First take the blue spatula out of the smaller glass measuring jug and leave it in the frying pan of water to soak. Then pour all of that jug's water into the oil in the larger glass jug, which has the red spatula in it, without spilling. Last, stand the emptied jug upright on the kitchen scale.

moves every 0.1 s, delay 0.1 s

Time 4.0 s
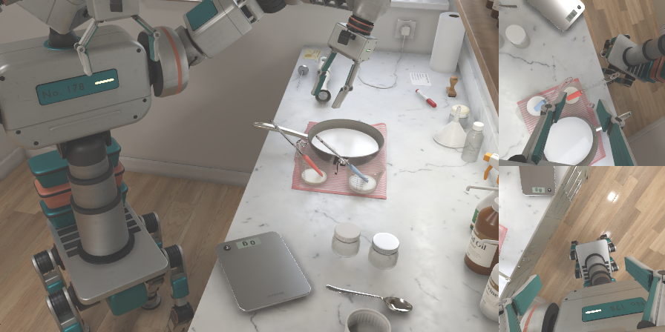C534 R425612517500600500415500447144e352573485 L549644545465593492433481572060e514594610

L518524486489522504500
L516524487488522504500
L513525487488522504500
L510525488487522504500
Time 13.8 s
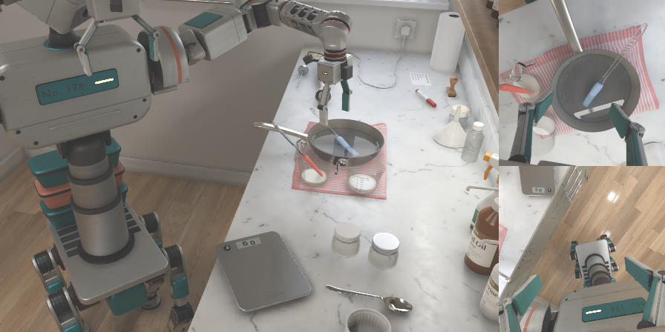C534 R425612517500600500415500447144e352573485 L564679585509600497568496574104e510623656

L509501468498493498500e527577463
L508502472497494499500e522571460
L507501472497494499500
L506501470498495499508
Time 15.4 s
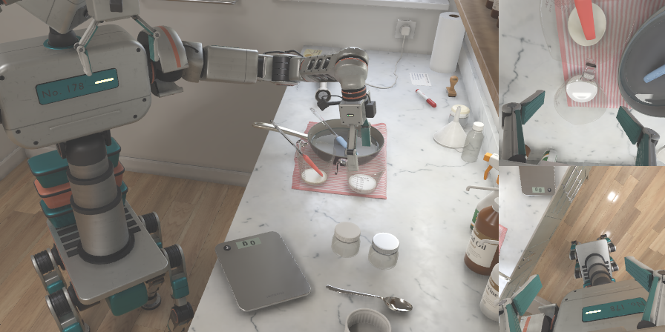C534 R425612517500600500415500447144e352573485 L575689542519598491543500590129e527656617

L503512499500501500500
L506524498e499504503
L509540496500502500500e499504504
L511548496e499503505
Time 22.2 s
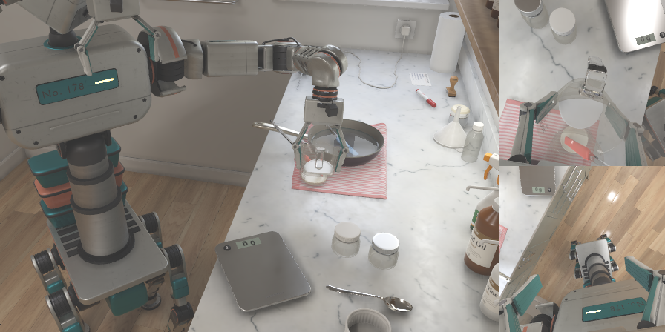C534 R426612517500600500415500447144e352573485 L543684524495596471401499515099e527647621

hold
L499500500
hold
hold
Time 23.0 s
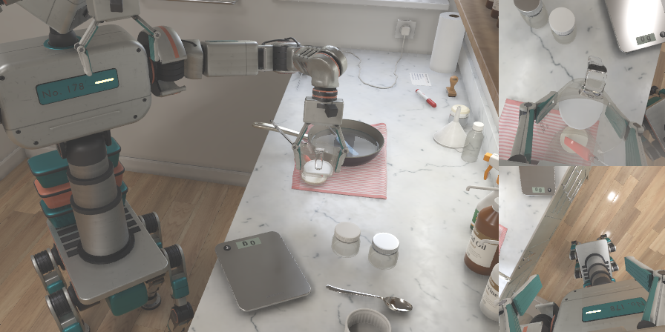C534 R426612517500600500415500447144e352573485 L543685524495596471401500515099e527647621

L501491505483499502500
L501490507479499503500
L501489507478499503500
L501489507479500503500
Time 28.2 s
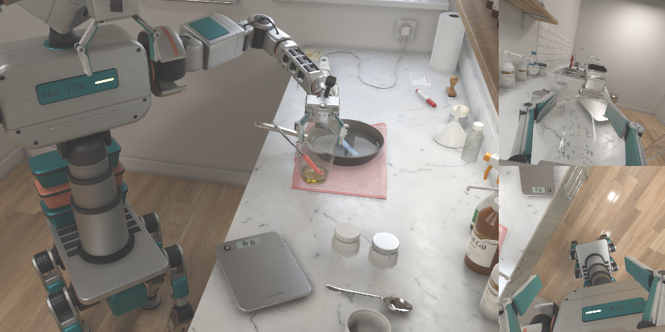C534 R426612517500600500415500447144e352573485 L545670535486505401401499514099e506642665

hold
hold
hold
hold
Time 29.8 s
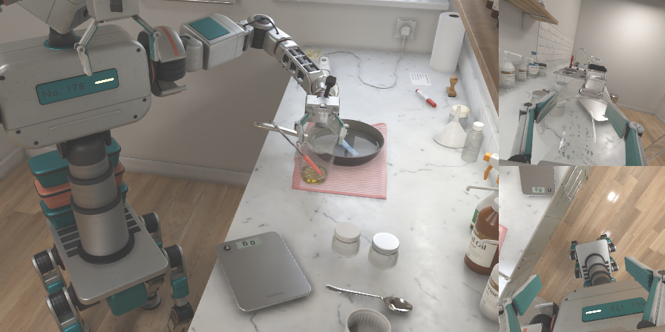C534 R426612517500600500415500447144e352573485 L545670535486505401401499514099e506642665

hold
hold
hold
hold
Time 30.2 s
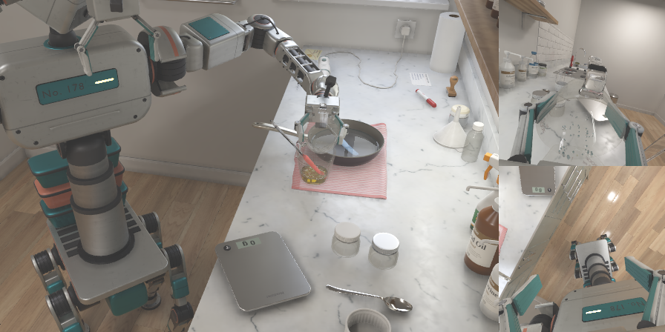C534 R426612517500600500415500447144e352573485 L545670535486505401401499514099e506642665

hold
hold
hold
hold
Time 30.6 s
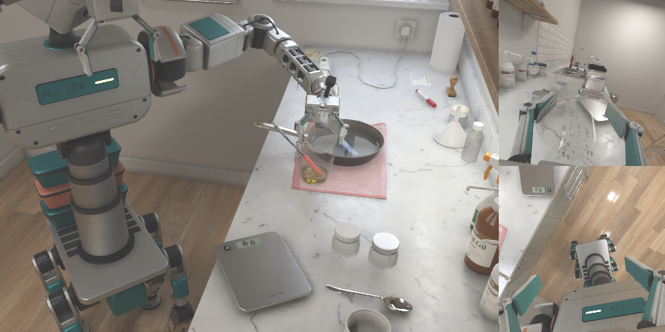C534 R426612517500600500415500447144e352573485 L545670535486505401401499514099e506642665

hold
hold
hold
hold
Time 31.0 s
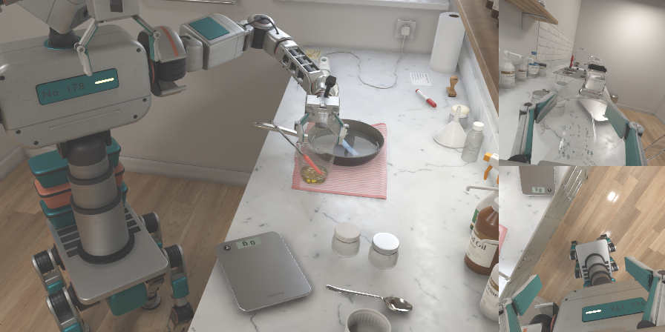C534 R426612517500600500415500447144e352573485 L545670535486505401401499514099e506642665

hold
hold
hold
hold
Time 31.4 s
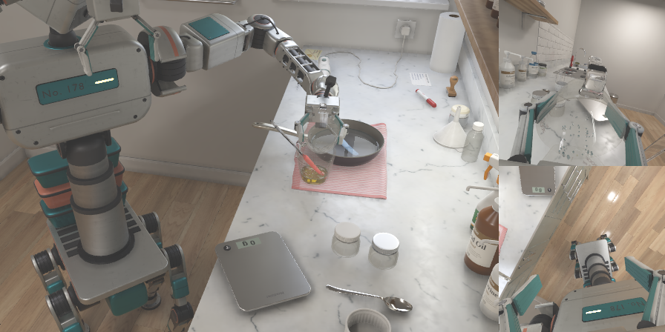C534 R426612517500600500415500447144e352573485 L545670535486505401401499514099e506642665

hold
hold
hold
hold
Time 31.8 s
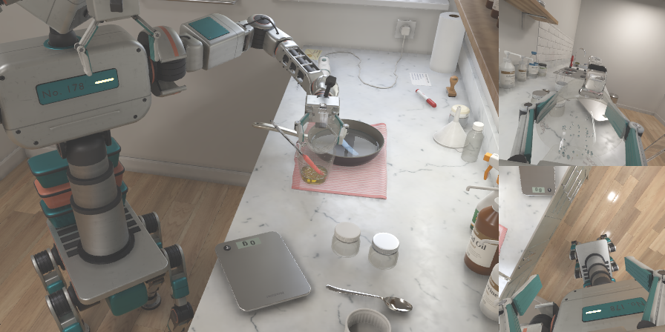C534 R426612517500600500415500447144e352573485 L545670535486505401401499514099e506642665

hold
hold
hold
hold
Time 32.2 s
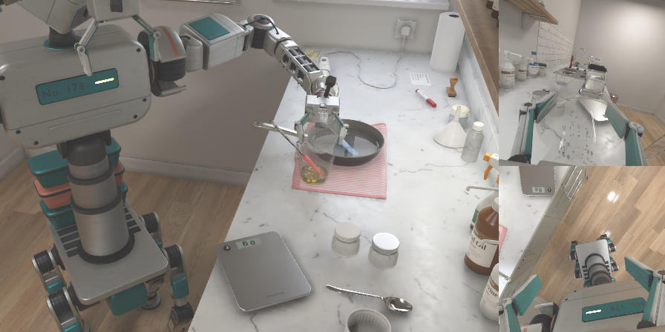C534 R426612517500600500415500447144e352573485 L545670535486505401401499514099e506642665

hold
hold
hold
hold
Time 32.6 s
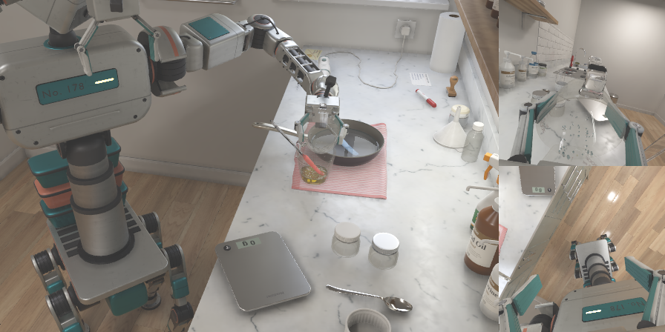C534 R426612517500600500415500447144e352573485 L545670535486505401401499514099e506642665

hold
hold
hold
hold
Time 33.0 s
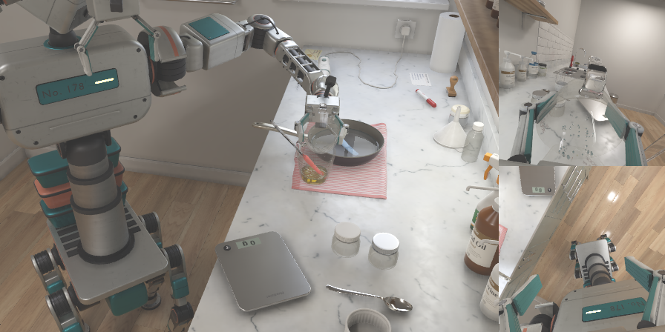C534 R426612517500600500415500447144e352573485 L545670535486505401401499514099e506642665

hold
hold
hold
hold
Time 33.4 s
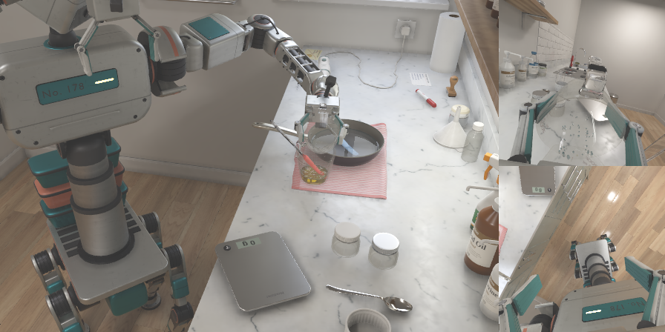C534 R426612517500600500415500447144e352573485 L545670535486505401401499514099e506642665

hold
hold
hold
hold
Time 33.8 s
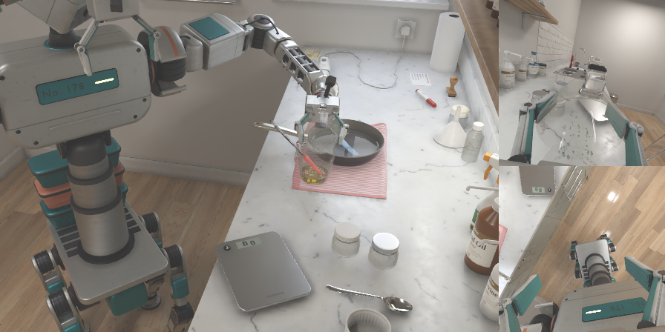C534 R426612517500600500415500447144e352573485 L545670535486505401401499514099e506642665

hold
hold
L499500497505500500500
L498501494510500499500
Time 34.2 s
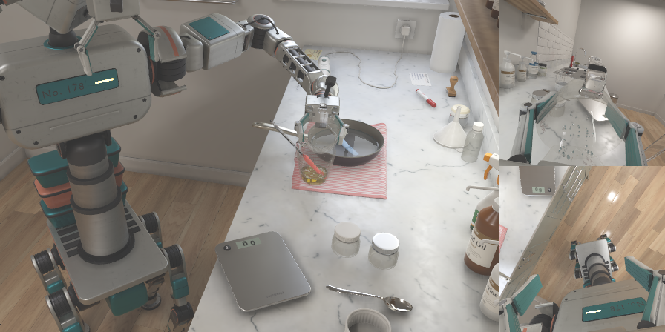C534 R426612517500600500415500447144e352573485 L545670535486505401401499514099e506642665

L498503491517500498500
L498504489521500497500
L499505489524500496500
L499504488525501496500
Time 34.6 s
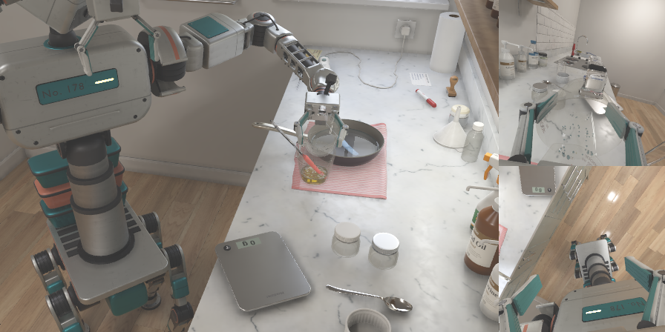C534 R426612517500600500415500447144e352573485 L544671533486520403401499514099e507639664

L496499486524504496500
L493494482523507496500
L490492478522510495500
L488493474522512495500
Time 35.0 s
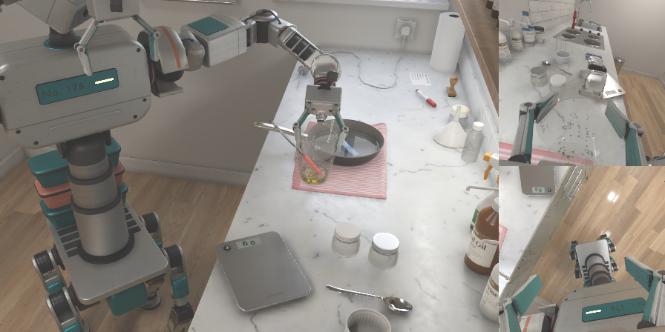C534 R425612517500600500415500447144e352573485 L543671528483545412402499518099e511635659

L487496470521513494500
L486498467521513493500
L485500465520513492500e528527426
L483502464520513492500
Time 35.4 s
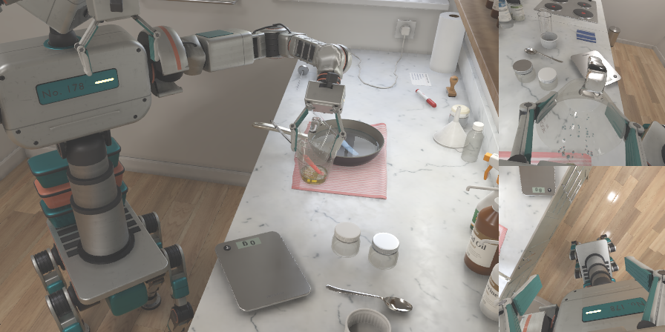C534 R426612517500600500415500447144e352573485 L538670520475565428405499532099e521645642

L481503462519514491500
L480504461519515490500
L480505460519515489500
L480506461519515488500
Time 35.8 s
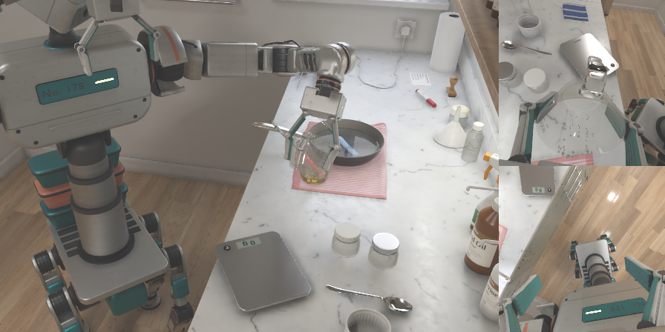C534 R426612517500600500415500447144e352573485 L533672508472581448411499546099e527649617

L479507461518515487500
L479508460517515487500
L480509460516515486500
L480510460516515485500
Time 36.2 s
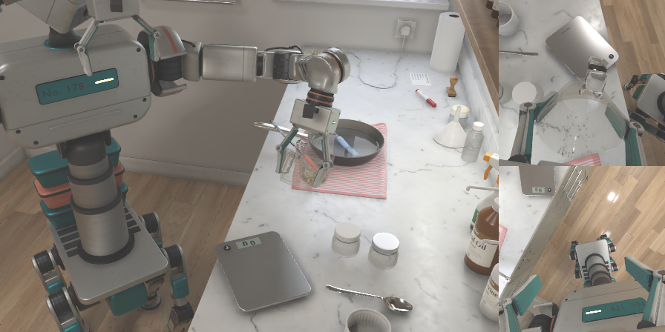C534 R426612517500600500415500447144e352573485 L526674496476592470420499560099e527644593

L480510460515515484500
L480511459515515484500
L480512459514515484500
L481514459514515483500
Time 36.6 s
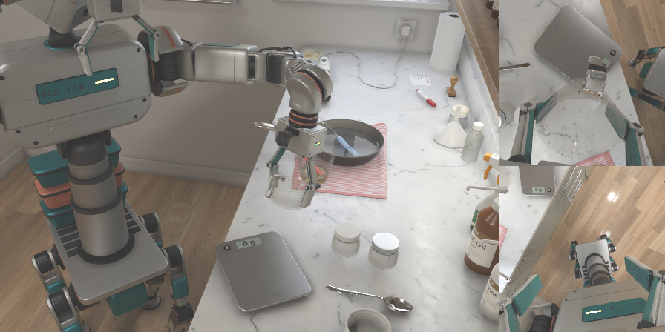C534 R426612517500600500415500447144e352573485 L520678483488599490431499572099e521635571

L481516459513515482500
L480518458511515482500
L478523455508516485500
L477529454505516489500
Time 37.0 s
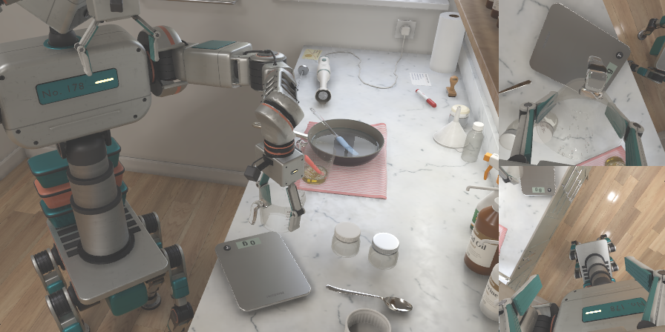C534 R426612517500600500415500447144e352573485 L514683470506600505443499582099e508630550

L480536458503514494500
L483540465501511497500
L489538477
L494534487
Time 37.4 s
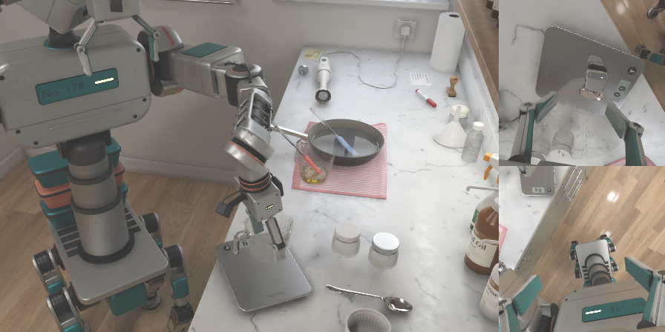C534 R425612517500600500415500447144e352573485 L507693457517598509457499590099e494633535

L497525495
L499517499
L500510500
L500504500
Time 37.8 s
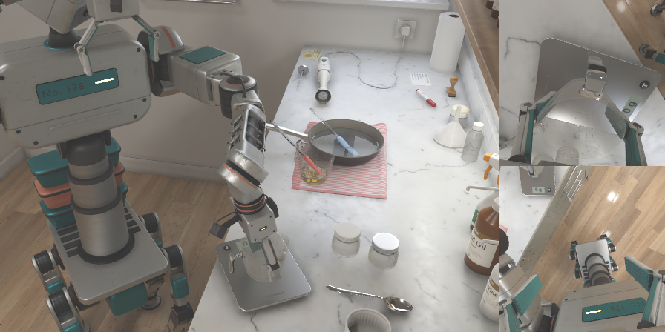C534 R426612517500600500415500447144e352573485 L506703453518598508459500591099e491639533

hold
hold
hold
hold
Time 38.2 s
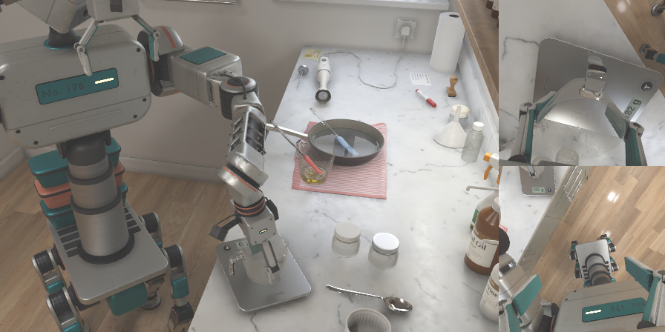C534 R425612517500600500415500447144e352573485 L506704453518598508459500591099e491640533

hold
hold
hold
hold
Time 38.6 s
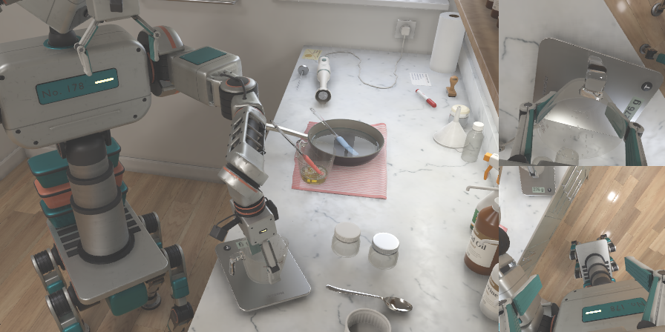C534 R425612517500600500415500447144e352573485 L506704453518598508459500591099e491640533

hold
hold
hold
hold
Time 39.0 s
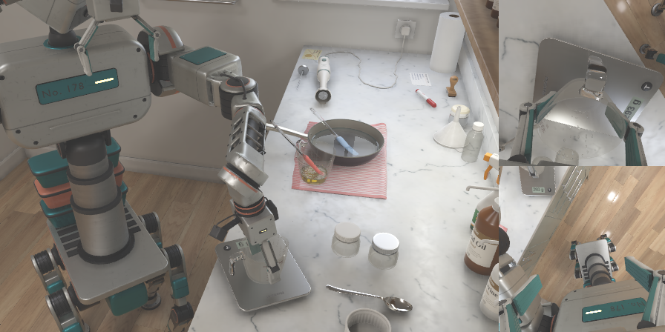C534 R425612517500600500415500447144e352573485 L506704453518598508459500591099e491640533

hold
hold
hold
hold
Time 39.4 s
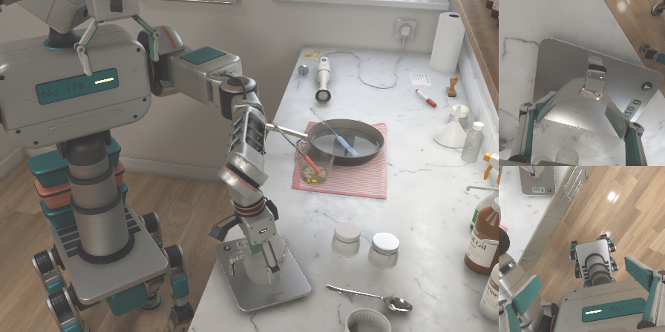C534 R425612517500600500415500447144e352573485 L506704454518598508459500591099e491640533

hold
hold
hold
hold
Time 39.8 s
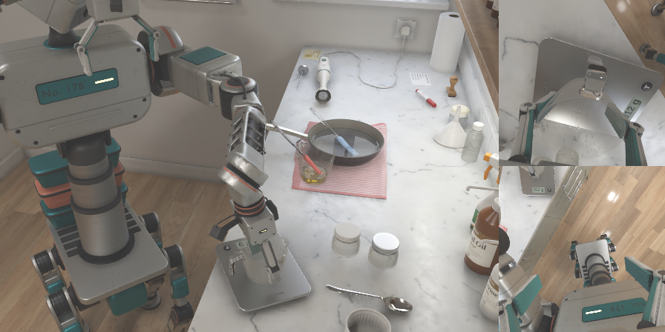C534 R425612517500600500415500447144e352573485 L506704454518598508459500591099e491640533

hold
hold
hold
hold
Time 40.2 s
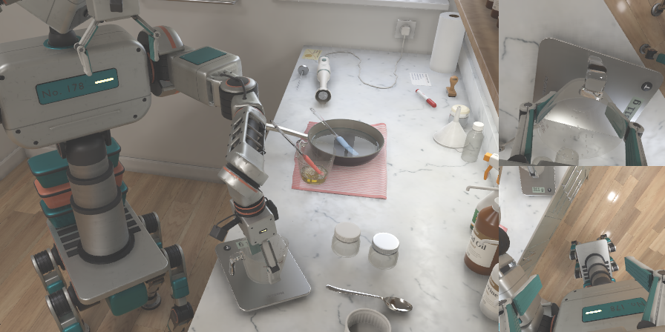C534 R425612517500600500415500447144e352573485 L506704454518598508459500591099e491640533

hold
hold
hold
hold
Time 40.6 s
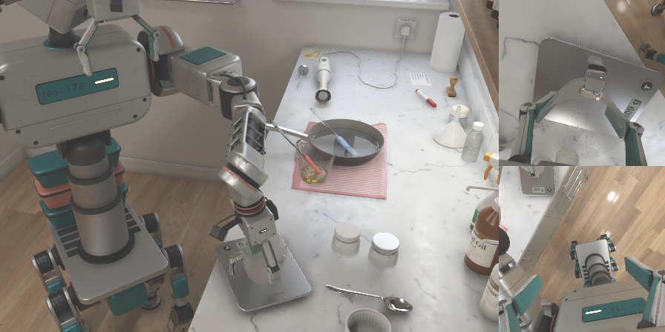C534 R425612517500600500415500447144e352573485 L506704454517598508459500591099e491640533

hold
hold
hold
hold
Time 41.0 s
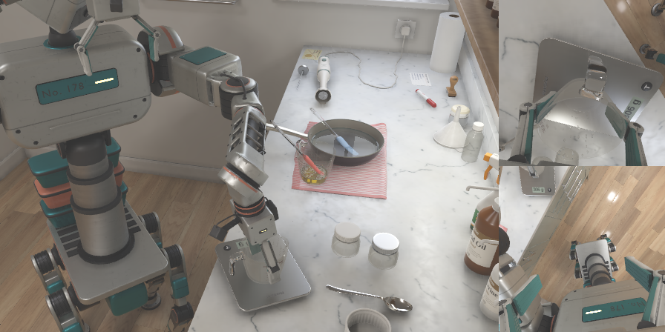C534 R425612517500600500415500447144e352573485 L506704454517598508459500591099e491640533

hold
hold
hold
hold
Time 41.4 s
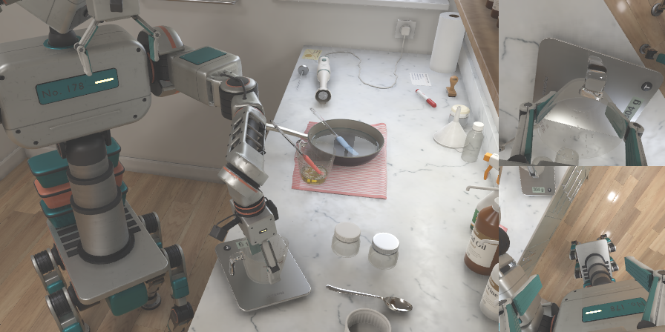C534 R425612517500600500415500447144e352573485 L506704454517598508459500591099e491640533

hold
hold
hold
hold
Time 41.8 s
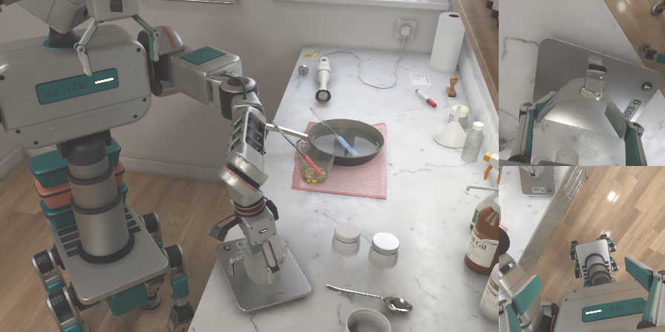C534 R425612517500600500415500447144e352573485 L506704454517598508459500591099e491640533

hold
L500501500500500501528
hold
hold
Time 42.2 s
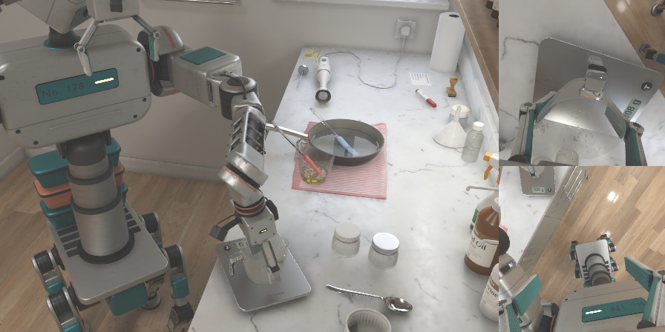C534 R425612517500600500415500447144e352573485 L506704454517598508459500591099e491640533

hold
hold
hold
L499498500
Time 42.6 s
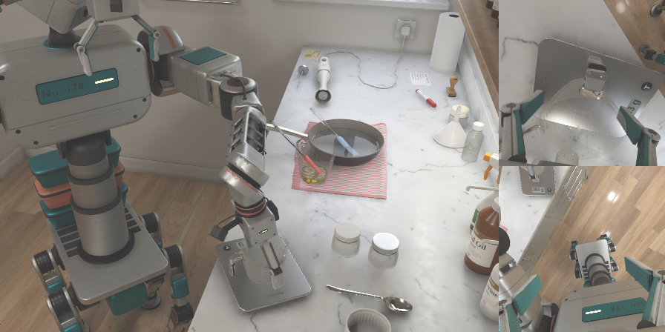C534 R425612517500600500415500447144e352573485 L506704454517598508459499591130e491640533

L498488499
L496475498
L493457497
L490442496
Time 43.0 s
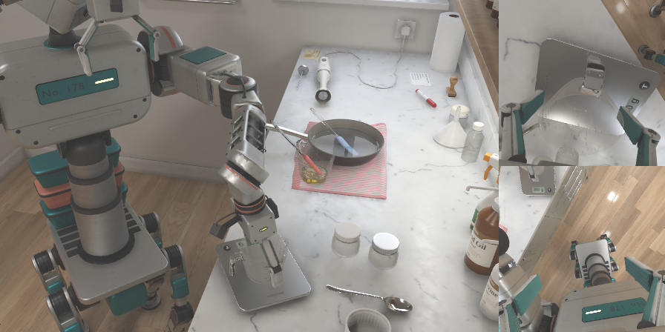C534 R426612517500600500415500447144e352573485 L505701453517598508459499591130e491638532

L489433495
L490430495
L492435497
L495445498
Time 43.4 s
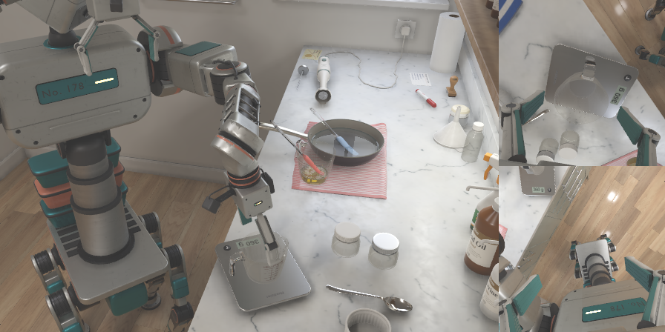C534 R425612517500600500415500447144e352573485 L502682452517598508459500591130e486627530

L497463499
hold
hold
L500498500
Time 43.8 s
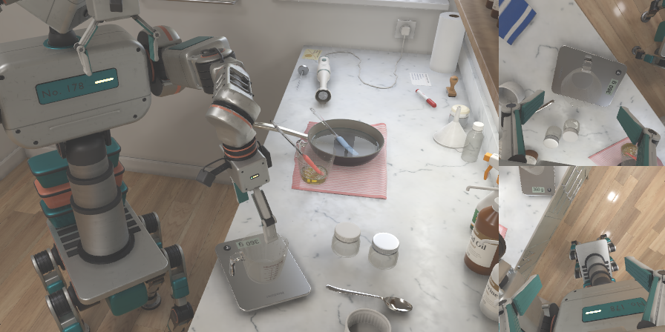C534 R425612517500600500415500447144e352573485 L501668451517598508459500591130e479619528

hold
hold
hold
hold
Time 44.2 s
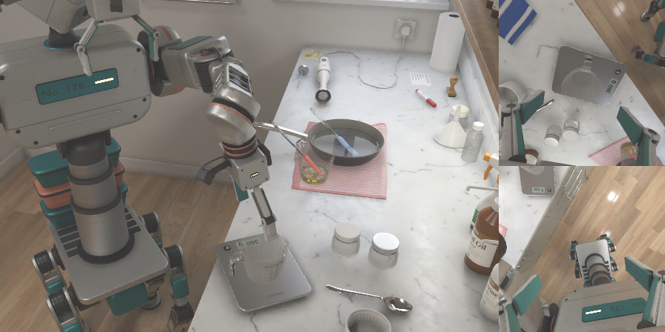C534 R425612517500600500415500447144e352573485 L501668451517598508459499591130e479619528

hold
hold
hold
hold
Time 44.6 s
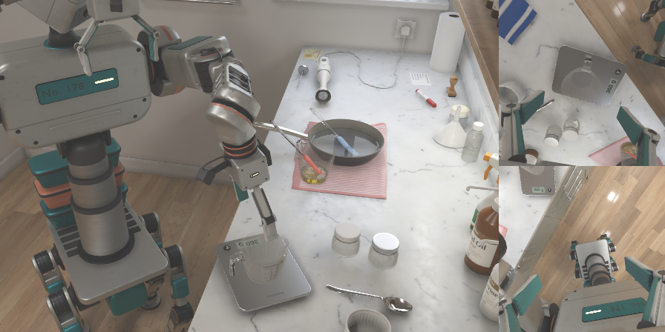C534 R425612517500600500415500447144e352573485 L501668451517598508459499591130e479619528

hold
hold
hold
hold
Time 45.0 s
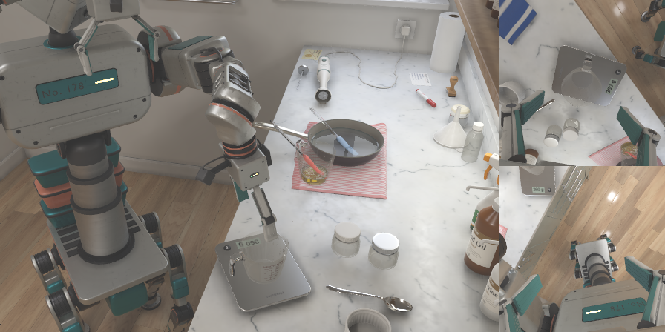C534 R425612517500600500415500447144e352573485 L501668451517598508459499591130e479619528

hold
hold
hold
hold
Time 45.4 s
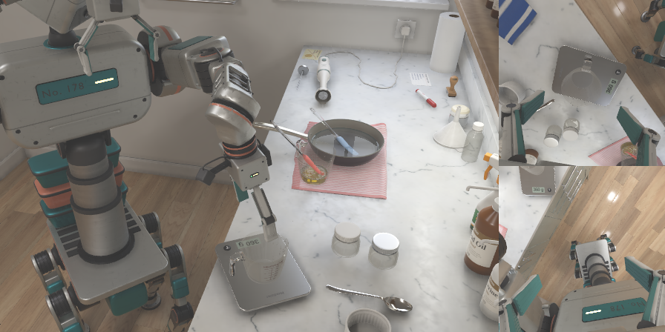C534 R425612517500600500415500447144e352573485 L501668451517598508459499591130e479619528

hold
hold
hold
hold
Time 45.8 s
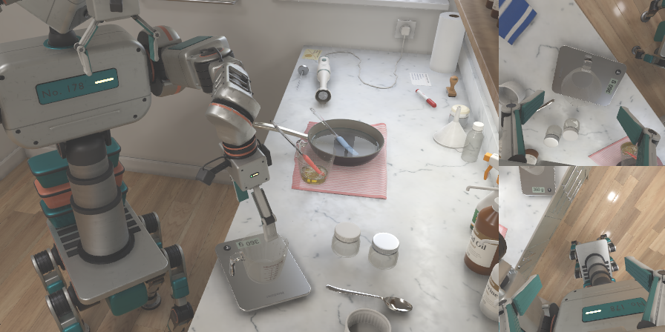C534 R425612517500600500415500447144e352573485 L501668451517598508459499591130e479619528

hold
hold
hold
hold
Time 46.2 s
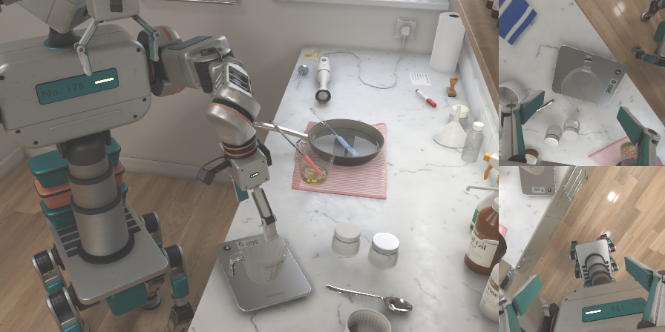C534 R425612517500600500415500447144e352573485 L501668451517598508459499591130e479619528

done
